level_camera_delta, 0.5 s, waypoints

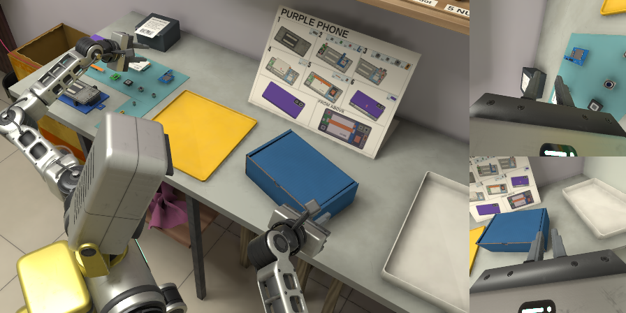R 190 818 588, 59 42 68, 76 0 -66, 16. L -286 865 1250, 58 49 65, -25 87 -44, 30. Base. Camera 973, 1 73 68, 100 -1 0

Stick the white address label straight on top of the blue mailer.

R500500500500500500501 L448513596523487493500 B500500500
